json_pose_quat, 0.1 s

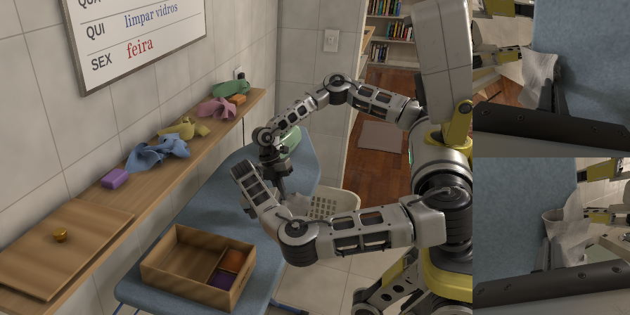R 450 -84 905, -37 16 -91, -92 5 38, 2. L 441 51 905, -38 -22 -90, 92 -6 -38, 2. Base. Camera 236 941 1653, 30 -81 -50, -94 -33 -2
{"right": {"position": [0.450, -0.084, 0.905], "rotation": [0.084, 0.661, -0.721, -0.190], "gripper": 0.002}, "left": {"position": [0.441, 0.051, 0.905], "rotation": [0.056, -0.693, -0.685, 0.219], "gripper": 0.002}, "base": [0.000, 0.000, 0.000]}

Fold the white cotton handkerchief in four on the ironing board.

{"right": {"position": [0.447, -0.085, 0.904], "rotation": [0.092, 0.659, -0.720, -0.195], "gripper": 0.004}, "left": {"position": [0.432, 0.053, 0.904], "rotation": [0.065, -0.691, -0.685, 0.223], "gripper": 0.004}}
